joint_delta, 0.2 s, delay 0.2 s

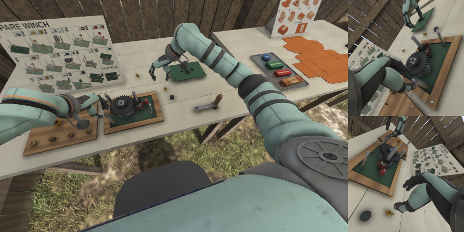R joints 64 42 -37 89 107 -89 3, 549 -93 116, 1 0 -100, 33 94 0, 44, tips 13 11 105, 20 68 105, 5 68 105. L joints 52 69 -43 137 77 -87 78, 424 161 116, 4 -2 -100, -91 42 -4, 24, tips 12 -22 105, 20 -58 105, 5 -58 106. Torso joints 241. Base. Camera 129 -21 499, 47 -17 -87, -28 -96 4

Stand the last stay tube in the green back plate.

R501501500500502499501501t500500500i500500500m500500500 L459554554463532571398503t500501500i500499500m500499499
